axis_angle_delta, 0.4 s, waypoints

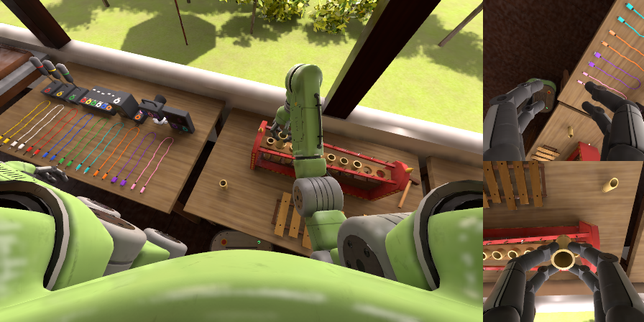R 500 -164 353, 0 0 -100, 33 94 0, 12, tips 19 -14 145, 18 14 146, -18 14 145, -18 -14 146. L 260 600 387, 0 0 -100, 99 15 0, 64, tips 18 40 147, 18 -39 146, -18 -39 146, -18 40 146. Base. Head 0 63. Camera 96 2 925, 45 0 -89, 0 -100 0

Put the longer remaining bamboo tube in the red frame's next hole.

right position: -3.0 -14.6 -0.6; rotation: -0.88 0.47 -0.01 0.6; gripper: 0.0; thumb: -0.1 1.9 -0.9; index: 0.0 -3.2 -1.7; middle: 0.0 -2.8 -1.5; ring: 0.0 3.1 -1.6
left position: 0.0 0.0 0.0; rotation: 0.98 0.21 -0.03 0.2; gripper: 6.4; thumb: 0.0 0.0 0.0; index: 0.0 0.0 0.0; middle: 0.0 0.0 0.0; ring: 0.0 0.0 0.0
base: 0.0 0.0 0.0
